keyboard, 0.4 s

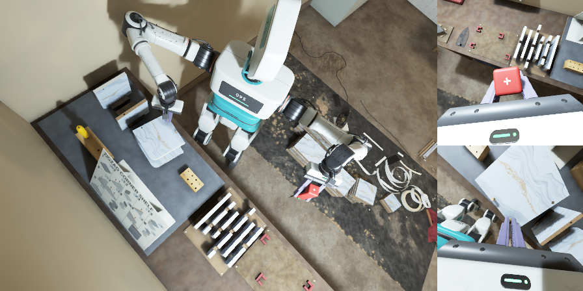R -48 1114 521, 0 100 0, -98 0 18, 6. L 517 945 141, -14 90 -41, -95 0 33, 42. Base. Camera 1317, 17 93 33, 98 -18 0

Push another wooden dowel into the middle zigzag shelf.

R> f6 x6 L> x10
